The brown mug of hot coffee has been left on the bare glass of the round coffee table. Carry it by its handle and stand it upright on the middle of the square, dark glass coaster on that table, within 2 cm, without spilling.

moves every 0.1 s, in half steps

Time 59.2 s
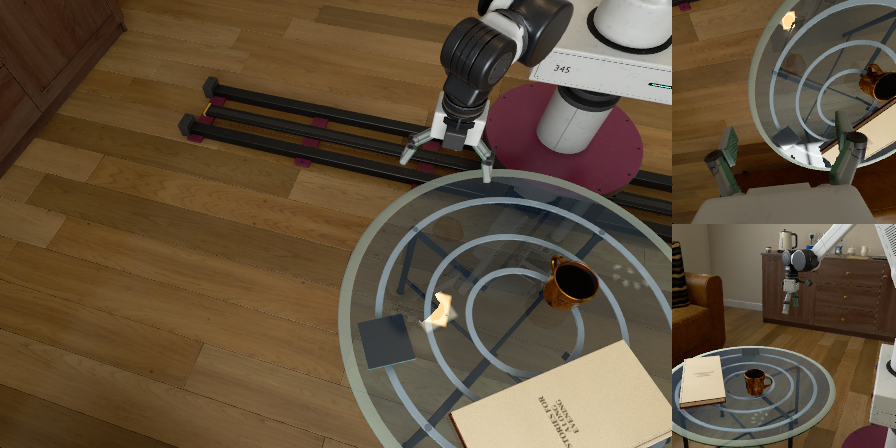C559 R543666378500600500596500471126e621537447

hold
B500498500
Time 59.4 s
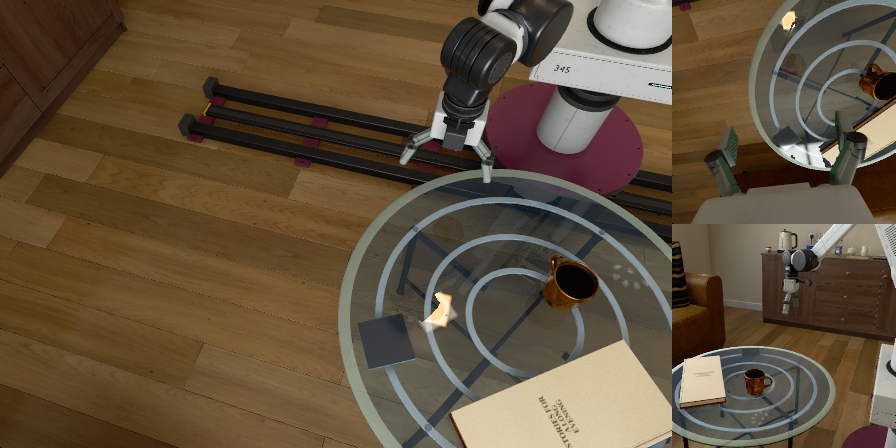C559 R543666378500600500596500471126e621537447

B500492500
B500484500
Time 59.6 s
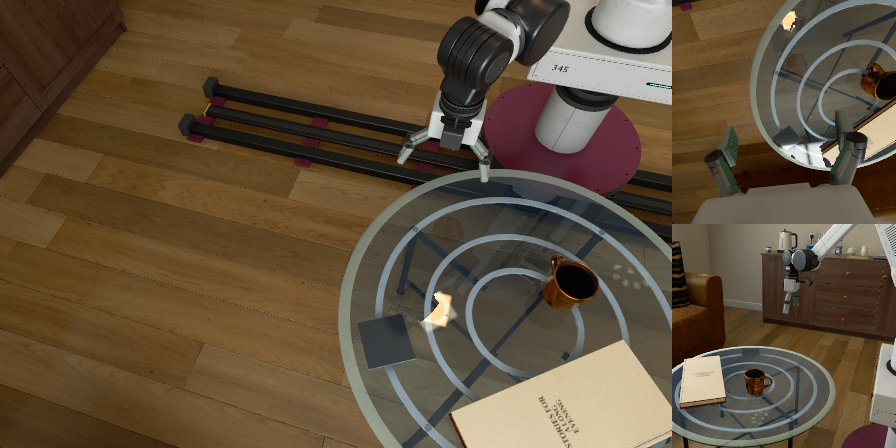C559 R541666379500600500596500471126e620537447

B500476500
B500469500
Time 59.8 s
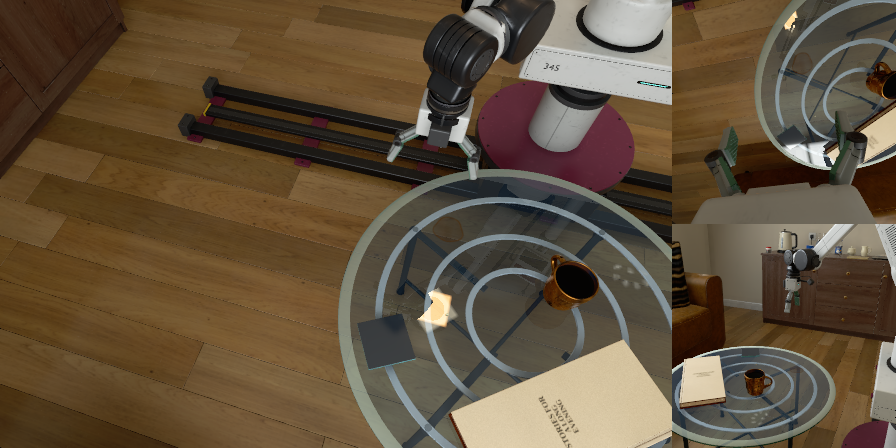C559 R536666381500600500596500471126e615537449

B500462500
B500455500
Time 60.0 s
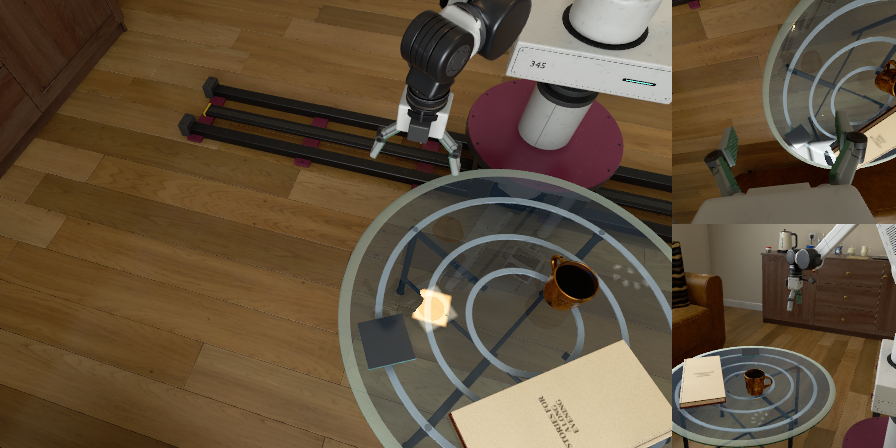C559 R528666383500600500596500471126e608537451

B500449500
B500444500
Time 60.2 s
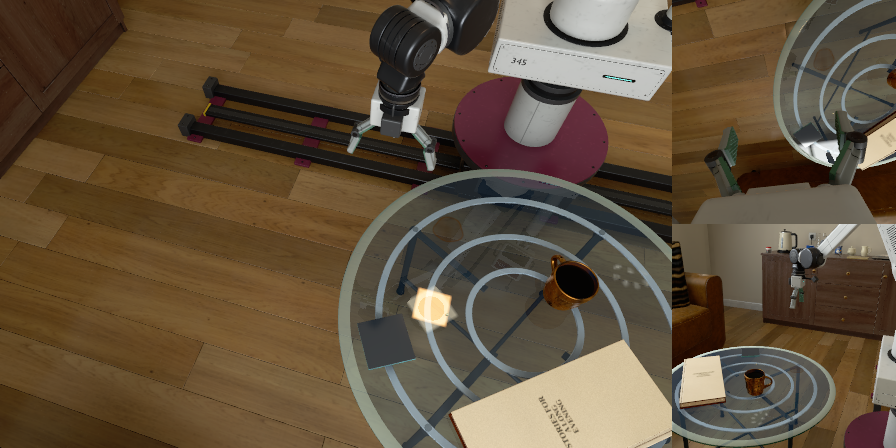C559 R517666387500600500596500471126e597537454

B500439500
B500435500
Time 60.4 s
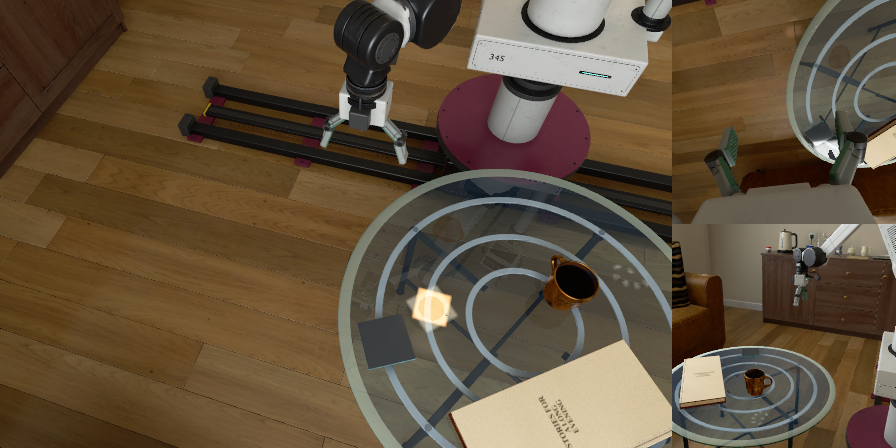C559 R504666391500600500596500471126e585537458

B500432500
B500430500
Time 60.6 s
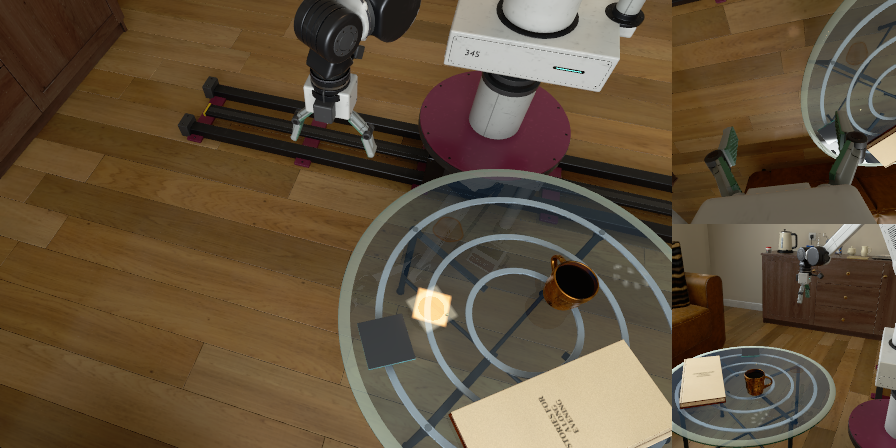C559 R489666395500600500596500471126e571537462

B500429500
B500429500
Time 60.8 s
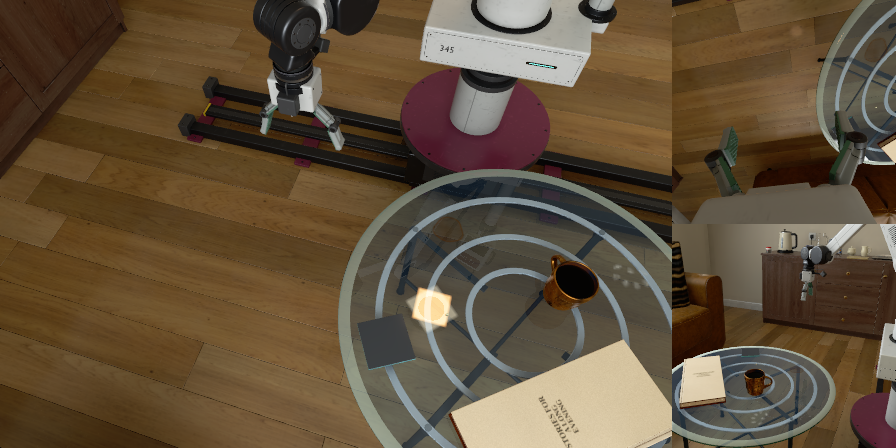C559 R475666400500600500596500471126e556537467

B500429500
B501430500
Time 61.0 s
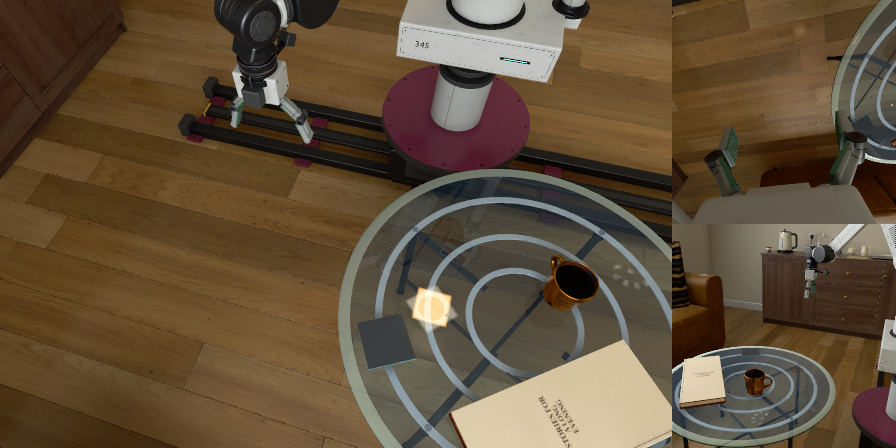C559 R463666403500600500596500471126e541537471

B501432500
B499435500
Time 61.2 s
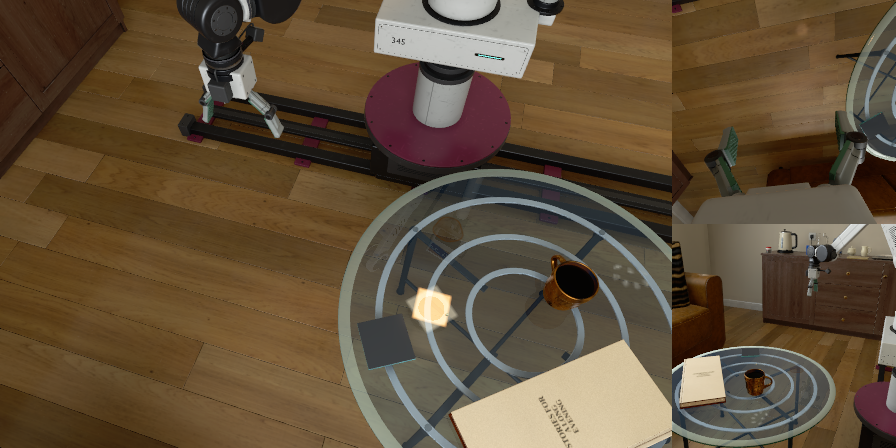C559 R446666408500600500596500471126e527537476

B499439500
B501443500
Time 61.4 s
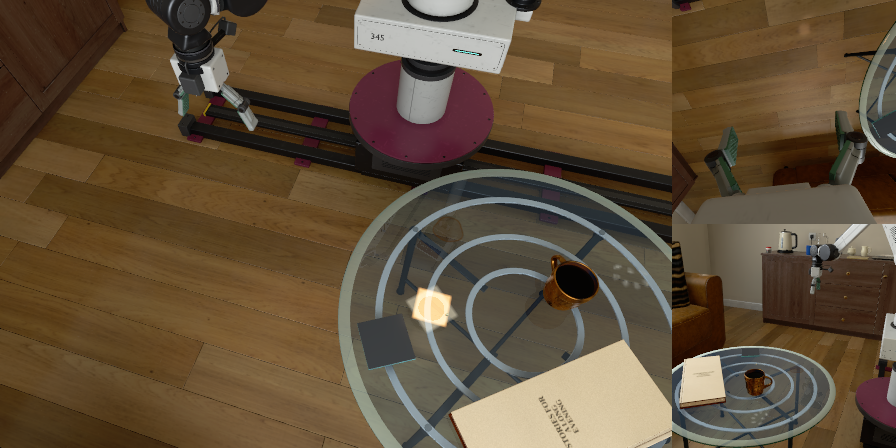C559 R436666412500600500596500470126e514537480

B501449500
B500455500
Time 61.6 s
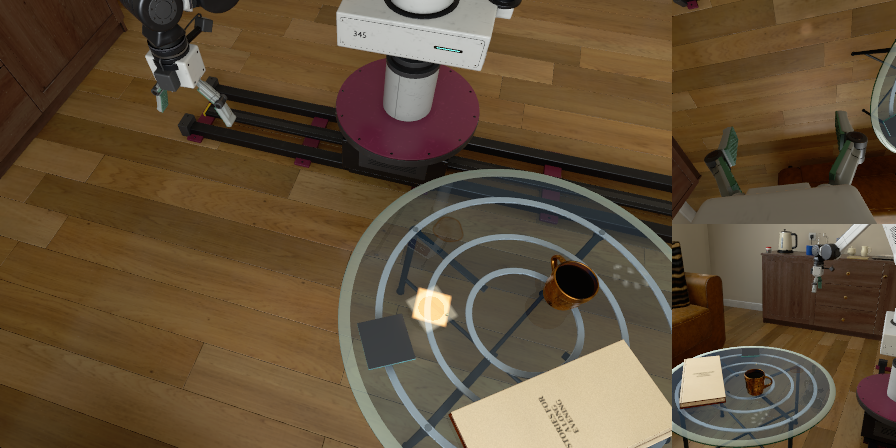C559 R423666415500600500596500470126e503537483

B500461500
B500468500
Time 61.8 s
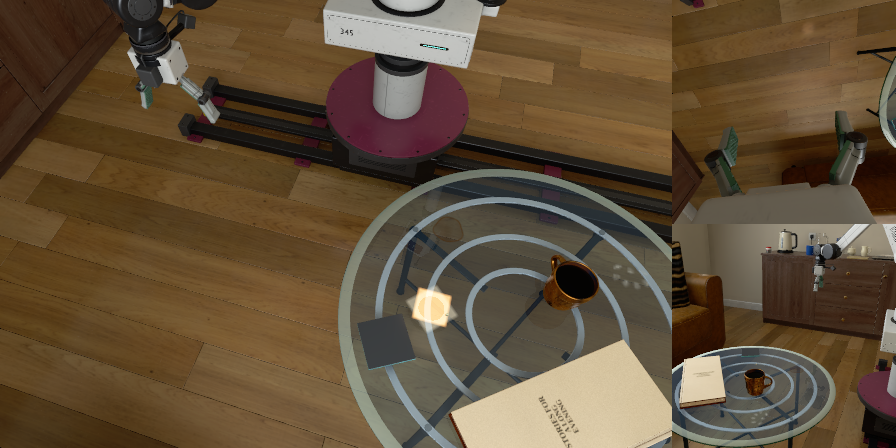C559 R415666418500600500596500471126e494537486

B500476500
B500484500
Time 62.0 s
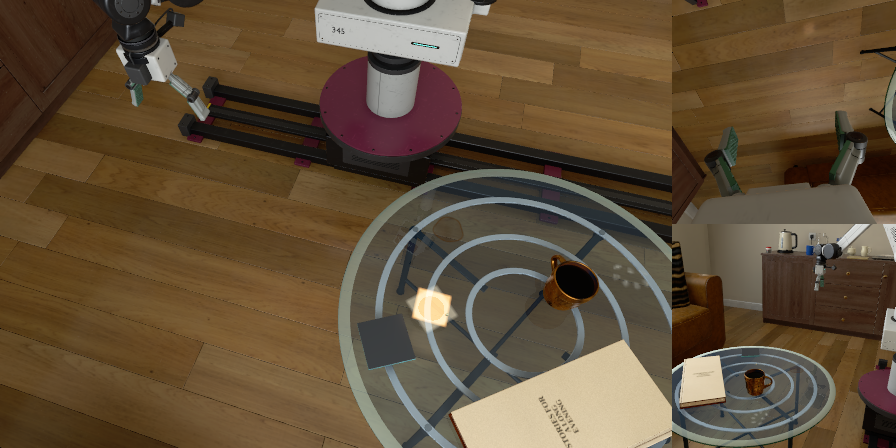C559 R411666419500600500596500471126e489537487

B500491500
hold
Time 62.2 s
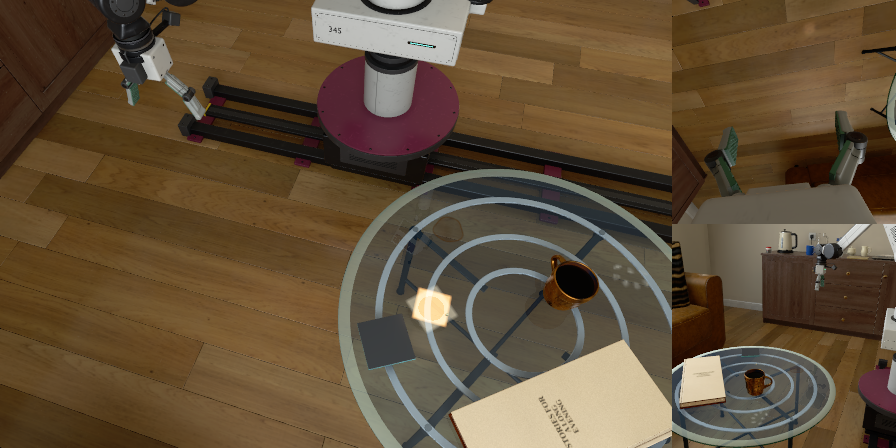C559 R409666419500600500596500471126e487537488

hold
hold
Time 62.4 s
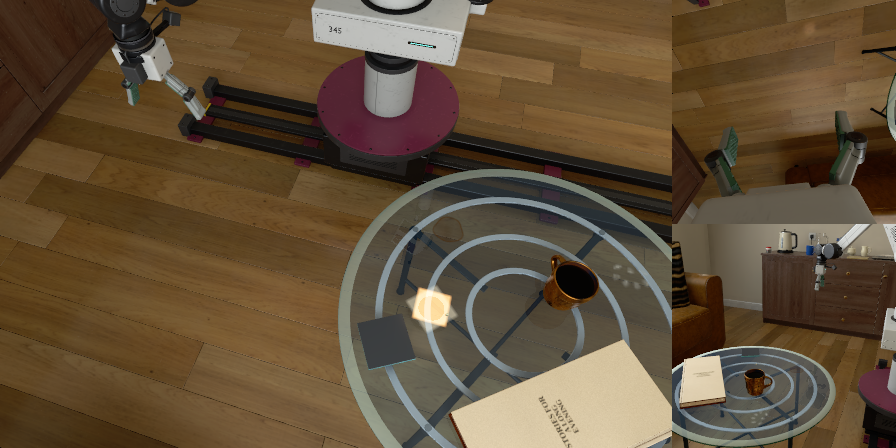C559 R409666419500600500596500471126e487537488

hold
hold
R515504494497504498460
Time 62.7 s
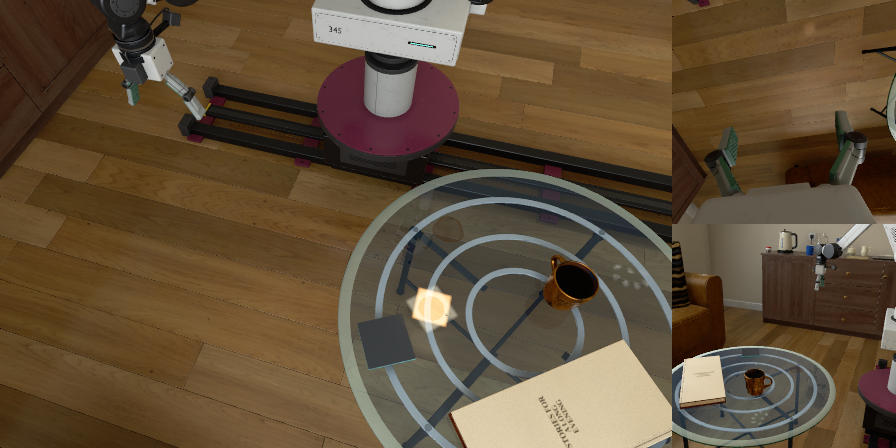C559 R409666419500600500596500470126e487537488

R534508488493508492460
R565516477490516487460
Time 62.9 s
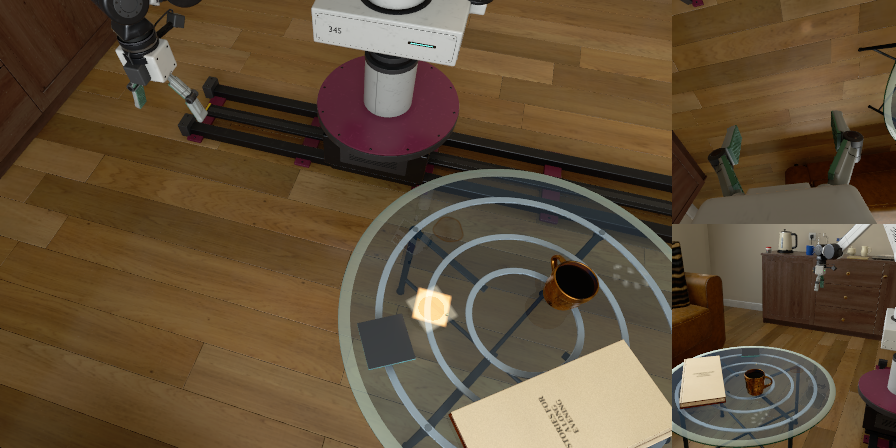C559 R412667418502600498595497468113e487537488

R593524467488520483460
R616528460486524479460
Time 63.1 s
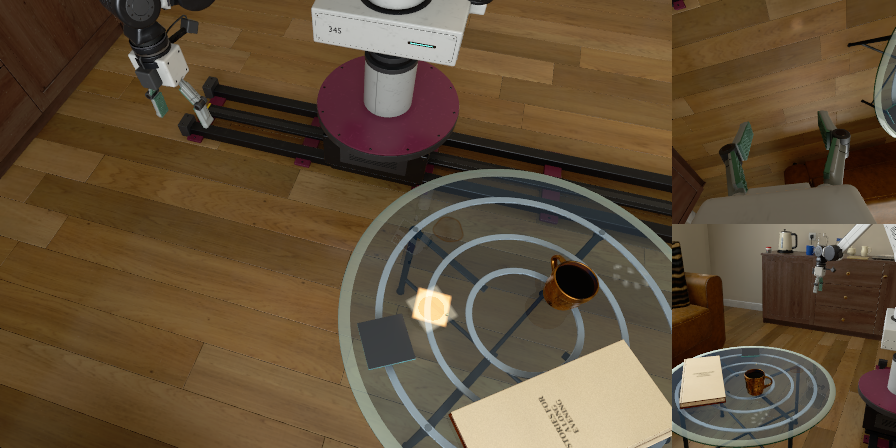C559 R418668416505600495593493464093e489536488

R629530455485526476460
R635532454486526475460
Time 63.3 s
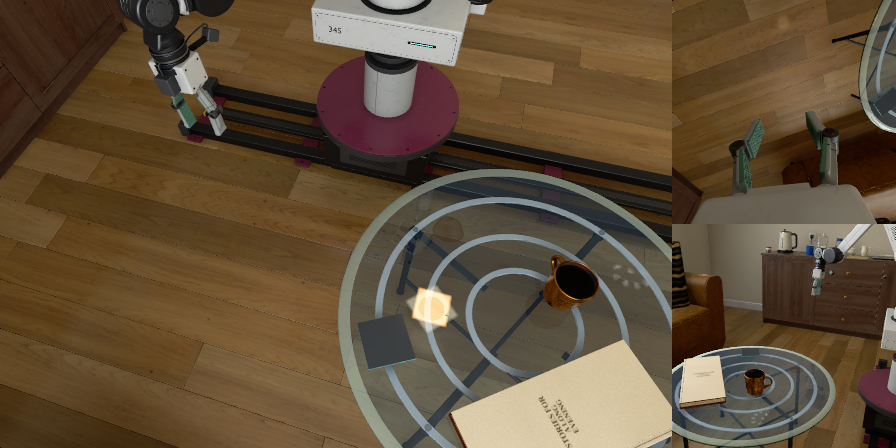C559 R428671413510599491590487458064e491536487

R636534452488526473460
R636534452492526471500
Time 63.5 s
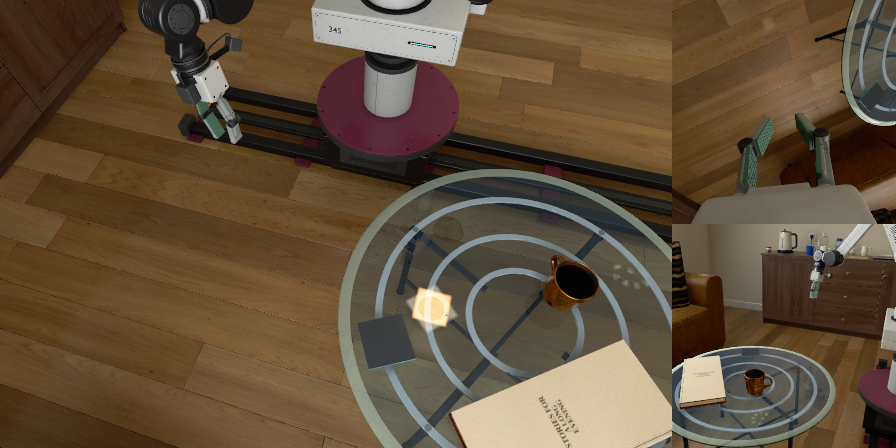C559 R439673409516598486585479452035e492535486

R636532452493524470500
R638532454494524468500
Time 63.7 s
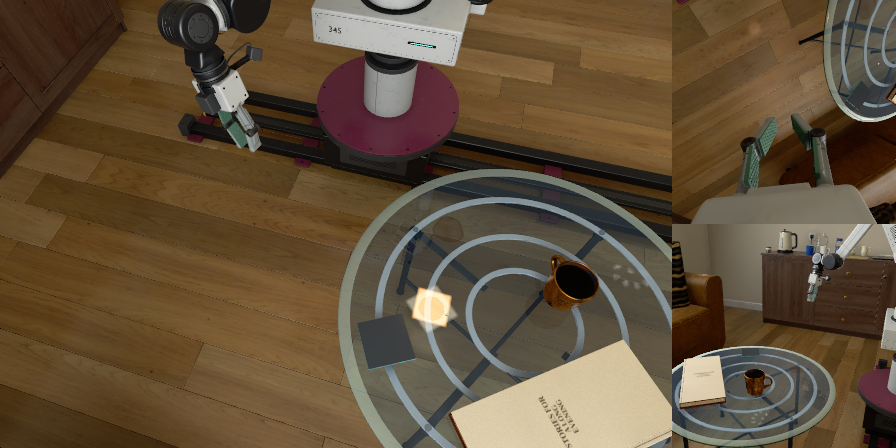C559 R449676405523596483580472447024e494536483

R638532454495524466500
R638534454498524466500
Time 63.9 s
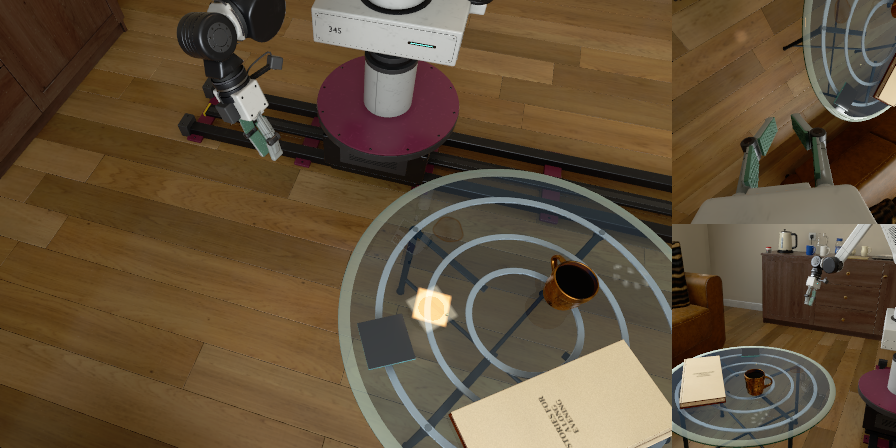C559 R461679401529593480573464442024e495537481

R638534454501522466500
R638532454504522465500
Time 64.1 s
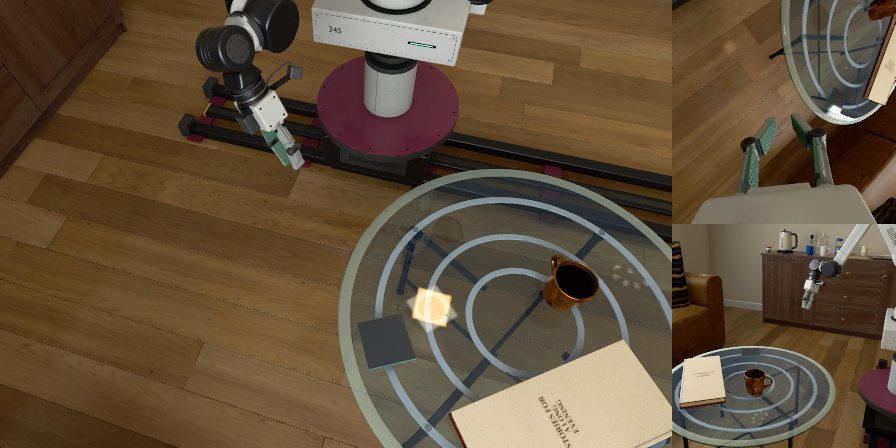C559 R474682396538590477564457437024e496538477

R638532454505520464500
R638532454508520463500
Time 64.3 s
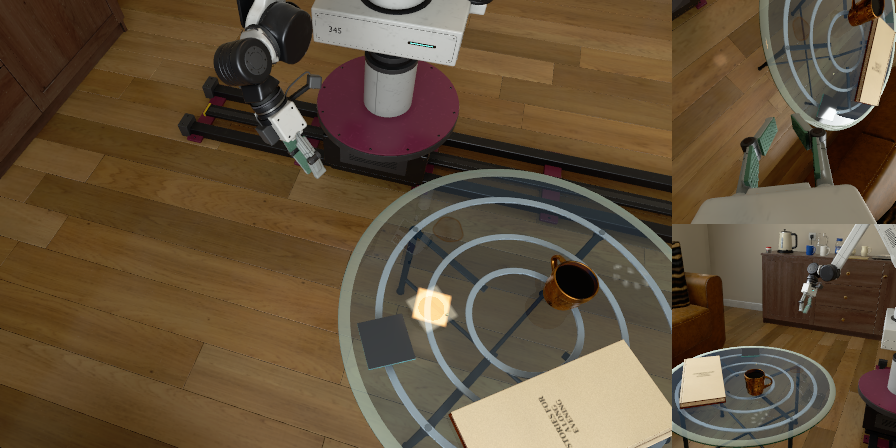C559 R485685393545586476556452432024e497540473

R638532454511518463500
R638532454513518462500
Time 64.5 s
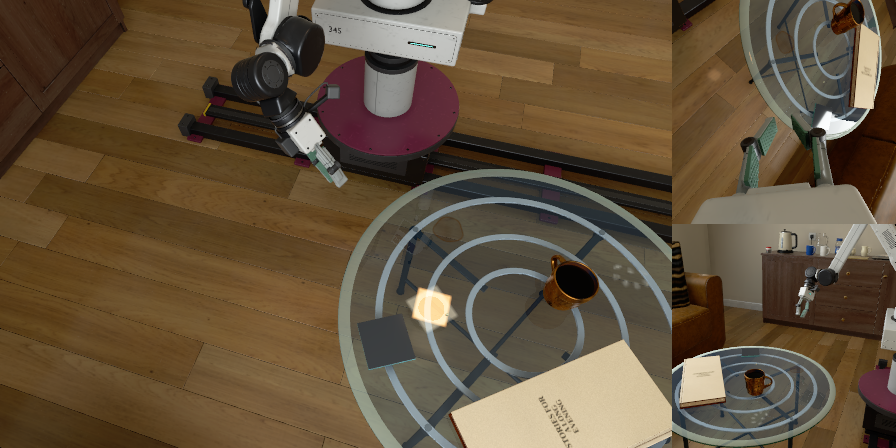C559 R496687389552582476547449428024e498543468

R637532455513518462500
R637532455516516462500
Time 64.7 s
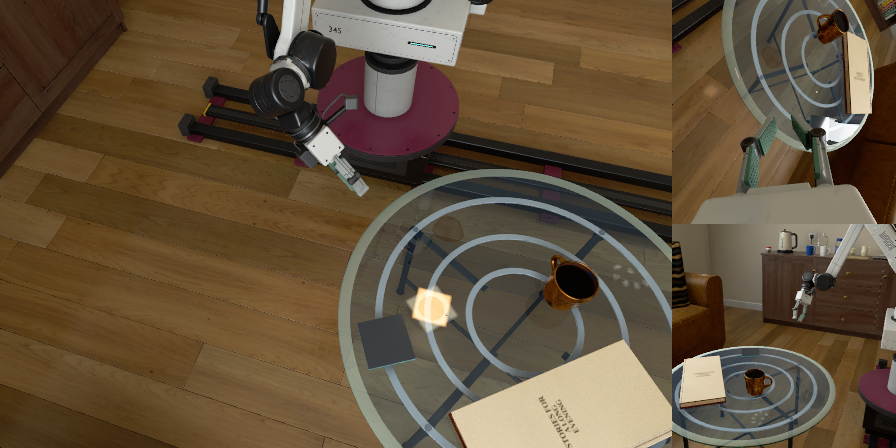C559 R507690385559577476538447424024e500547462

R637532455518516463500
R638534454521514463500
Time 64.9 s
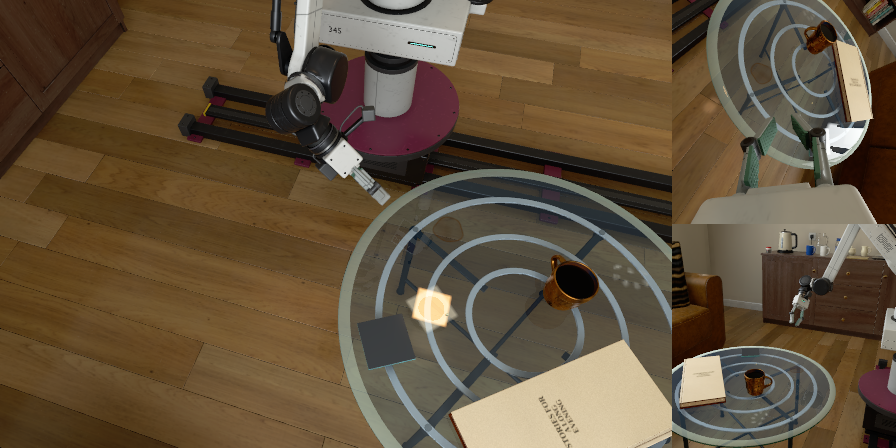C559 R518692382565572477530448420024e502551456

R638534454521514463500
R638534454523512462500
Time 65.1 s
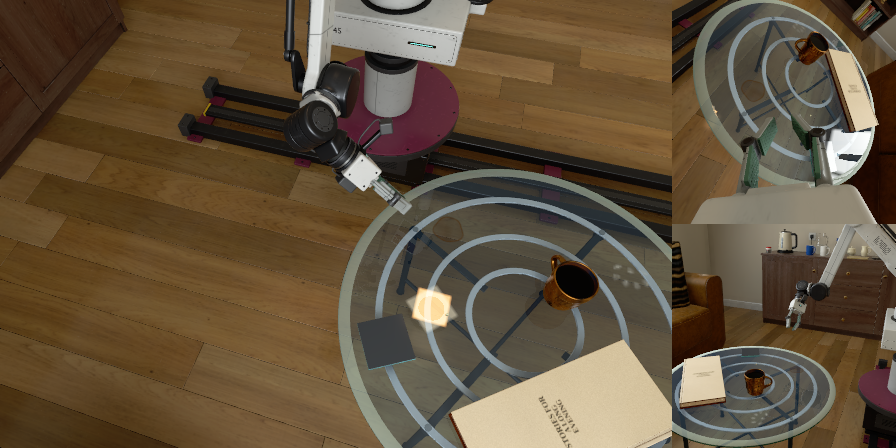C559 R527695379570568478524450417024e504556450

R637532455526510462500
R637532455529508464500
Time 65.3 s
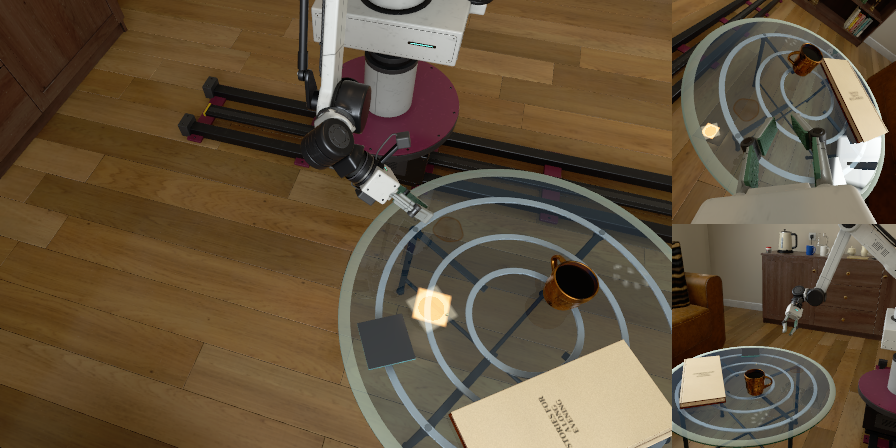C559 R540698374577561481514455412024e508561444

R635534457529508464500
R635538457531506466500
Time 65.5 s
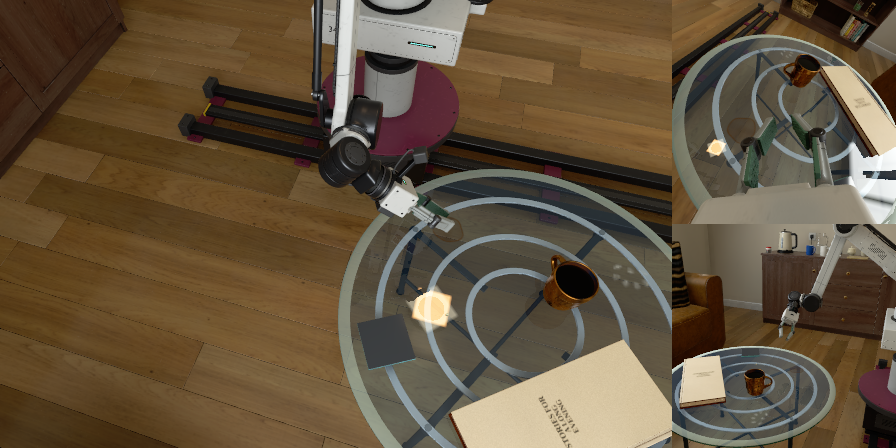C559 R551700371582555485508461408024e512567439

R635540457534504465500
R634542458535504467500
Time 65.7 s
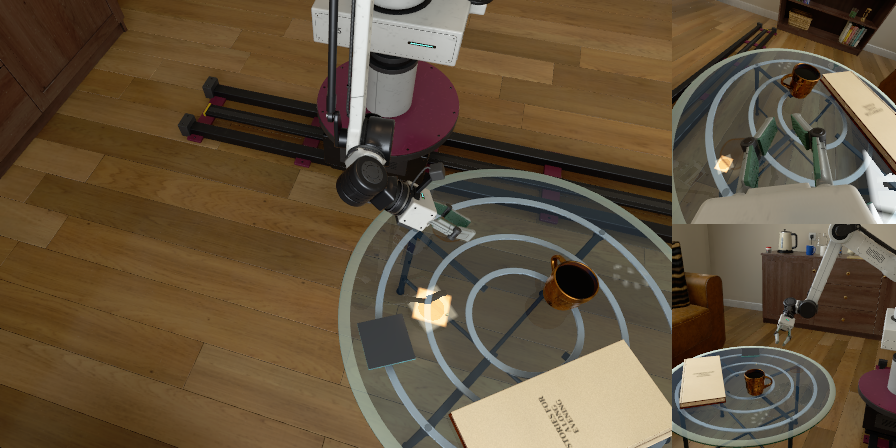C559 R559703368586550487505467406024e516574433

R635546461537502468500
R629552465539500469500
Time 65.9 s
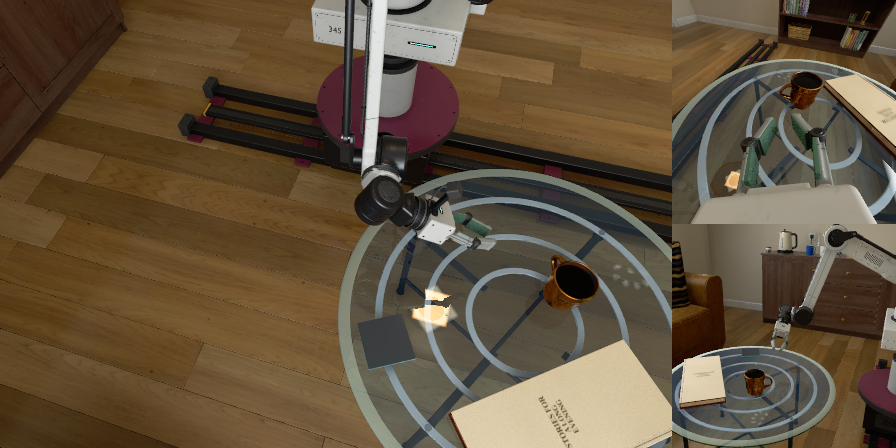C559 R573707364591541492501479402024e521582428

R624556468537500471500
R606556475534498475500
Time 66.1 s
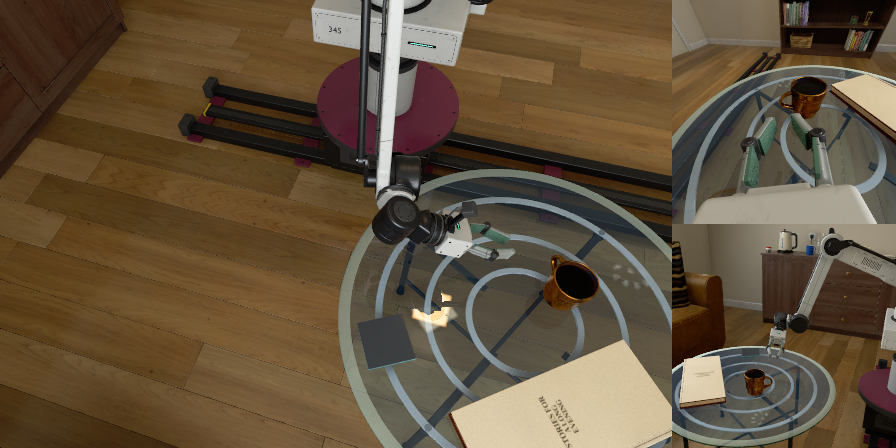C559 R583712362594534497500490401024e526591424

R586554482527498480500
R561546489517498488500
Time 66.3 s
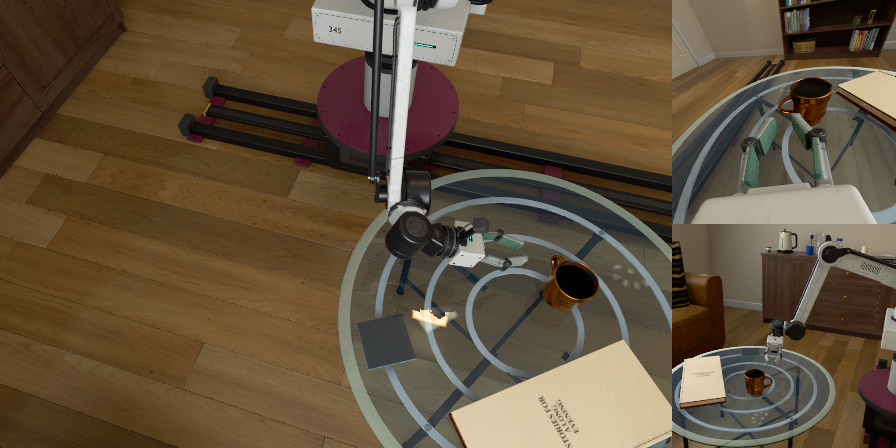C559 R588715361595530499501496400024e530599421

R539536495
R521524498
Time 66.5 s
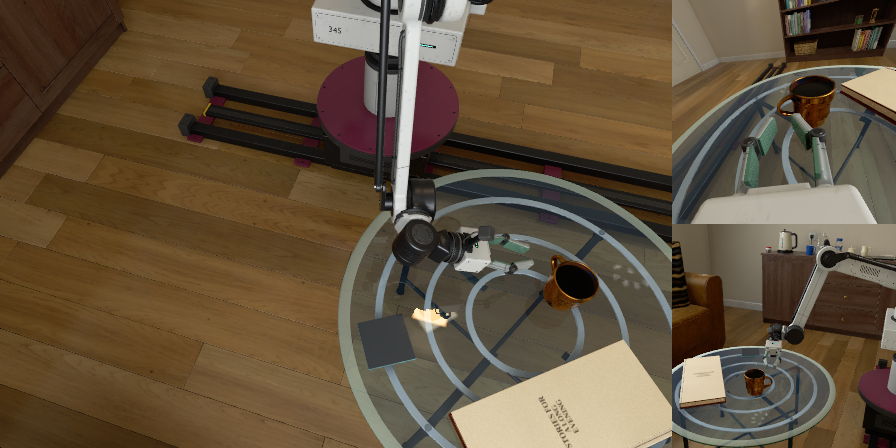C559 R592718360596528501501499400024e533604420

hold
hold
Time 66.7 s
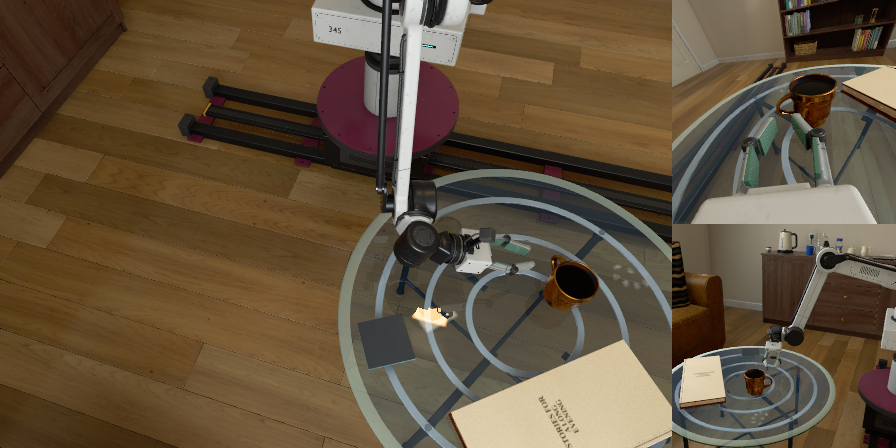C559 R593720360596528501501499400024e533605419

hold
hold
R513510502
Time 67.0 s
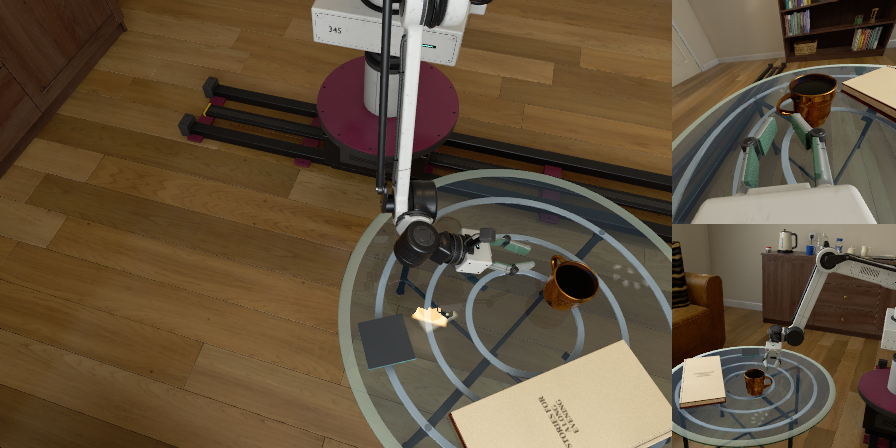C559 R593720360596528501501499400024e533606419

R531522506
R556532509503500500500
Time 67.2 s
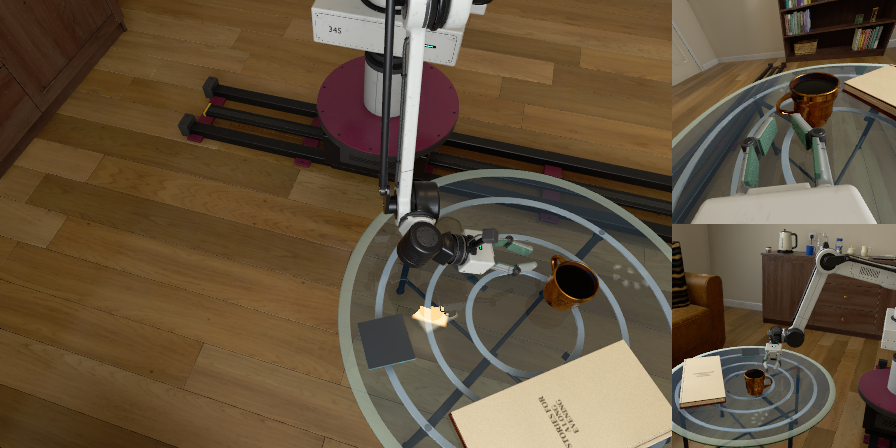C559 R595721360596528501501499400024e534607419

R572536511
R570530510
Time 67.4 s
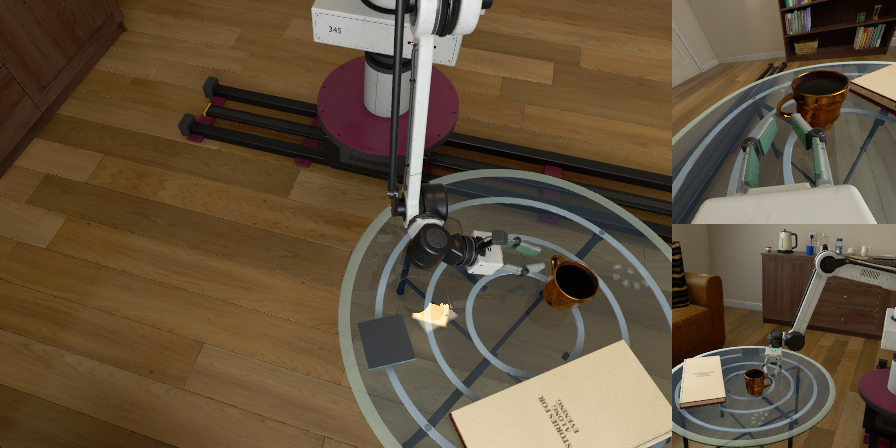C559 R600724361596527501501500400024e538609419

R558518509
R535508504
